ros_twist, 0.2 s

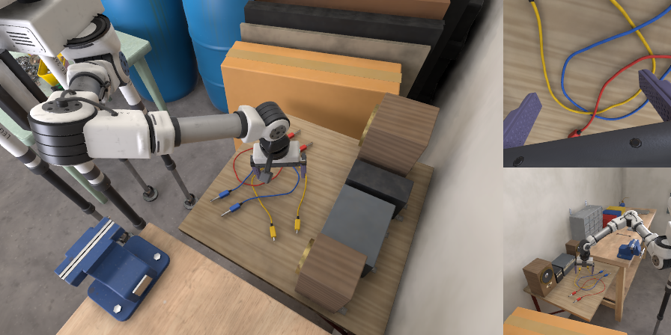R 730 -74 73, 10 8 -99, -97 -20 -12, 110. Camera 810 -495 735, -20 53 -82, 96 27 -6

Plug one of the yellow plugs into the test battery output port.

twist: {linear: {x: 0.046, y: -0.154, z: -0.055}, angular: {x: -1.29, y: 0.16, z: -0.14}}
gripper: {position: 0.110}
